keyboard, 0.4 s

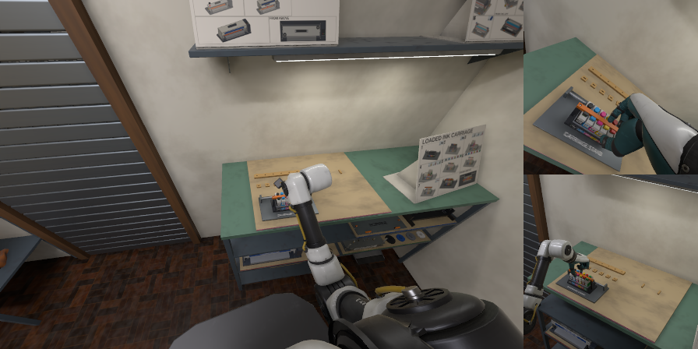R 124 545 453, 0 100 0, -14 0 99, 15, tips 15 26 124, 15 68 126, 7 43 74, -10 40 66, -21 39 59. Base. Camera 665, 0 69 72, 100 0 0

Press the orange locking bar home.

> d41 r3 w7 x1
